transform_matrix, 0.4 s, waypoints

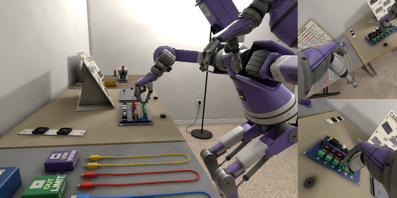R 560 49 65, 0 -1 -100, 100 0 0, 8, tips 15 35 125, 24 58 126, 6 57 125, -10 42 56. L 348 367 259, 0 0 -100, -100 0 0, 96, tips 15 12 123, 21 -106 124, 4 -106 125, -13 -107 122. Base. Camera 633 942 317, -10 -96 -26, -99 10 1
right matrix: -0.005 1.000 -0.004 0.560 1.000 0.005 -0.006 0.049 -0.006 -0.004 -1.000 0.065; gripper: 0.008; thumb: 0.015 0.035 0.125; index: 0.024 0.058 0.126; middle: 0.006 0.057 0.125; ring: -0.010 0.042 0.056
left matrix: -0.002 -1.000 -0.002 0.348 -1.000 0.002 0.002 0.367 -0.002 0.002 -1.000 0.259; gripper: 0.096; thumb: 0.015 0.012 0.123; index: 0.021 -0.106 0.124; middle: 0.004 -0.106 0.125; ring: -0.013 -0.107 0.122
base: 0.000 0.000 0.000

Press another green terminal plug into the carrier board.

right matrix: -0.005 1.000 0.000 0.560 1.000 0.005 -0.003 0.050 -0.003 0.000 -1.000 0.055; gripper: 0.000; thumb: 0.016 0.046 0.121; index: 0.023 0.052 0.124; middle: 0.006 0.052 0.123; ring: -0.010 0.042 0.057
left matrix: -0.002 -1.000 -0.002 0.348 -1.000 0.002 0.001 0.367 -0.001 0.002 -1.000 0.259
